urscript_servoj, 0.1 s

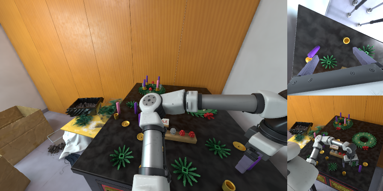R joints -22 107 67 113 65 103 40, 554 -250 139, 1 0 -100, -67 74 0, 110. Torso joints 667. Base. Head 19 28. Camera 256 29 487, 83 29 -47, 33 -94 0
servoj([-0.3910, 1.8706, 1.1687, 1.9801, 1.1321, 1.7976, 0.7015])
rq_move(0)
set_torso([0.667])
set_base([0.000, 0.000, 0.0000])
set_head([0.3359, 0.4897])

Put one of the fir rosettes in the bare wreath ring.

servoj([-0.3905, 1.8724, 1.1676, 1.9819, 1.1312, 1.7977, 0.6989])
set_base([0.045, -0.022, 0.0489])
